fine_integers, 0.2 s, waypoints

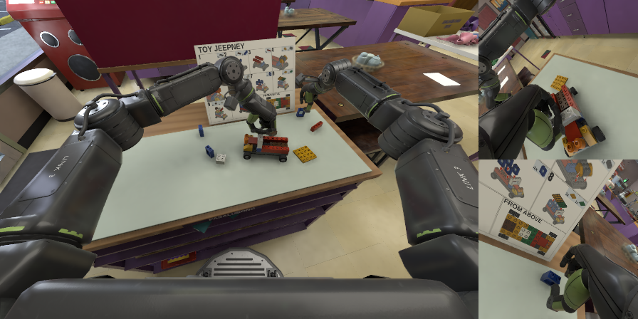R 720 -287 54, -1 -1 -100, 100 3 -1, 22, tips 17 21 107, 17 73 107, 6 43 74, -10 40 66, -21 39 59. L 504 -77 96, 0 -1 -100, 10 100 -1, 0, tips 18 -40 105, 20 -51 106, 7 -44 74, -10 -40 66, -21 -39 59. Base. Head 0 52. Camera 97 -1 476, 61 0 -79, 0 -100 0
72050,-28687,5357,-21836,-22567,169,2200,1681,2124,10654,1652,7304,10734,647,4345,7386,-987,4029,6622,-2119,3900,5948,50413,-7687,9620,1496,31356,-190,0,1779,-4016,10496,1962,-5103,10576,664,-4372,7388,-994,-4025,6559,-2137,-3907,5888,0,0,0,-1,9077

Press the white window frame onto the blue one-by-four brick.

72092,-28674,5317,-21838,-22570,196,2207,1679,2132,10653,1691,7294,10684,648,4345,7397,-991,4042,6566,-2094,3892,5950,50302,-7577,8775,1535,31409,-35,0,1857,-5121,9942,2142,-4031,10020,662,-4368,7136,-994,-4020,6312,-2035,-3946,5586,-6,-1,0,-3,9075
